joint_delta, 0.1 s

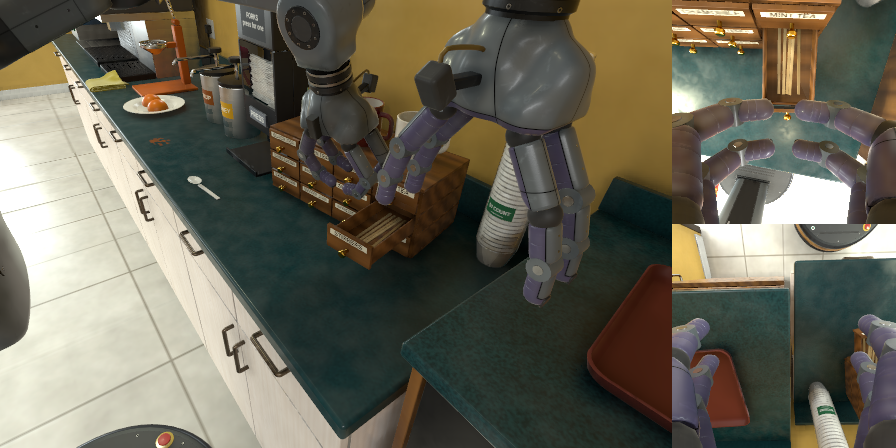R joints -3 125 12 103 -55 89 108, 503 -353 324, 0 0 -100, 0 100 0, 151, tips 22 -87 176, 22 87 176, -22 87 176, -22 -87 176. L joints 113 18 -101 89 -85 84 -8, 585 -83 216, 29 5 -96, 20 -98 1, 18, tips 22 18 156, 22 -19 156, -22 -18 156, -22 18 156. Torso joints 624. Camera 217 -511 531, 51 64 -58, 80 -60 4

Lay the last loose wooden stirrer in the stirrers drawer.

R500500500500500500500500 L504499504501506508501501t500500500i500500500m500500500r500500500
